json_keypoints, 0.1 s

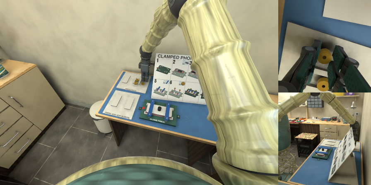R 861 -48 34, -1 -1 -100, -97 26 0, 23. Base. Head 0 46. Camera 131 0 623, 70 0 -72, 0 -100 0
{"arm": {"points": [862.2, -46.6, 153.6, 882.1, -53.1, 33.5, 840.6, -42.2, 33.7]}, "base": [0.0, 0.0, 0.000], "head": [0.000, 0.798]}

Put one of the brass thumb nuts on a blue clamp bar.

{"arm": {"points": [862.2, -46.8, 163.3, 877.5, -52.0, 43.2, 845.6, -43.6, 43.3]}}
